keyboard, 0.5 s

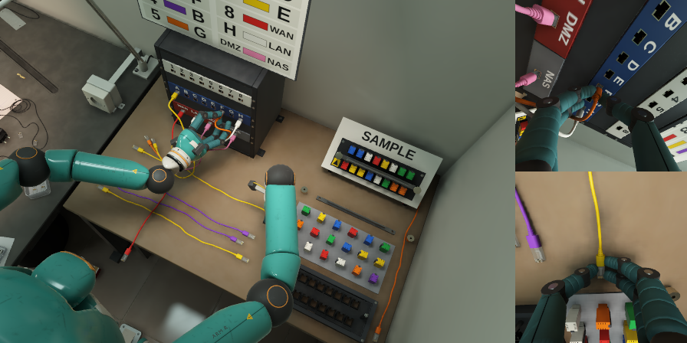R 83 1154 421, 0 100 0, 45 1 89, 7, tips 0 -13 145, 12 12 146, -12 11 146. L -73 967 627, 59 -1 81, -43 -85 31, 10, tips 0 3 144, 12 -15 143, -12 -32 147. Base. Camera 1171, 3 90 43, 100 -3 0

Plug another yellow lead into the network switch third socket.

R> x7 L> a1 s3 thumb 0 35 11 index 0 -36 17 middle 0 10 0
